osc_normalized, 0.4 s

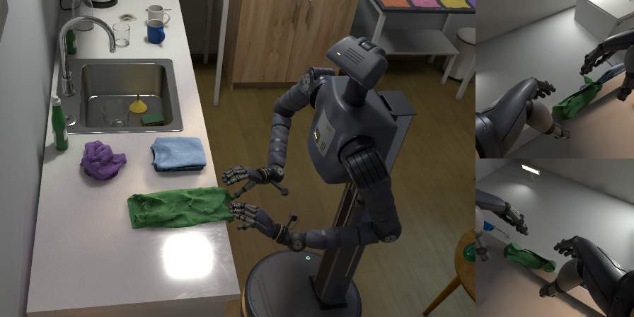R 395 -54 7, 87 35 -34, 31 13 94, 88, tips 15 -5 125, 21 99 126, 4 98 125, -13 98 122, -27 95 107. L 399 75 4, 85 -41 -35, -31 15 -94, 88, tips 14 5 125, 21 -98 126, 4 -98 125, -13 -99 122, -28 -98 106. Base. Camera 827 1312 1434, -23 -71 -66, -97 21 11

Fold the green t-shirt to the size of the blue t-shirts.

[0.143, 0.053, 0.002, 0.000, 0.000, 0.000, -0.65, 0.002, 0.056, 0.008, 0.000, -0.027, 0.006, -0.005, -0.018, 0.001, 0.000, -0.025, 0.000, 0.001, -0.023, 0.016, 0.138, -0.064, 0.004, 0.000, 0.000, 0.000, -0.68, 0.002, -0.049, 0.005, 0.000, 0.018, 0.003, -0.001, 0.022, -0.004, 0.000, 0.028, 0.000, 0.001, 0.021, 0.005, 0.000, 0.000, 0.000]
